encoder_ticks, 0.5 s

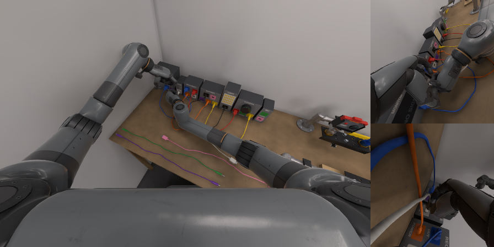R joints 34 11 -58 64 -50 -34 22, 682 52 864, 86 -34 -38, 39 92 7, 0, tips 25 45 121, 25 63 123, 6 35 77, -12 33 68. L joints 46 31 -26 81 75 -80 -42, 642 103 955, -1 -4 -100, -24 97 -4, 25, tips 17 -18 108, 27 -75 109, 6 -44 75, -13 -40 67. Torso joints 687. Base. Head 0 58. Camera 119 0 1427, 53 0 -85, 0 -100 0
2436,2172,1390,2776,1482,1664,2299,0,25,45,121,25,63,123,6,35,77,-12,33,68,2568,2402,1752,2966,2903,1136,1573,25,17,-18,108,27,-75,109,6,-44,75,-13,-40,67,687,0,0,2048,2047,2709

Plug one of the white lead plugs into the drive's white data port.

2440,2172,1393,2767,1481,1670,2303,0,26,45,122,24,46,116,6,35,77,-13,33,68,2570,2402,1751,2963,2903,1137,1572,25,17,-18,108,26,-75,109,6,-43,75,-13,-40,67,687,0,0,2048,2047,2709
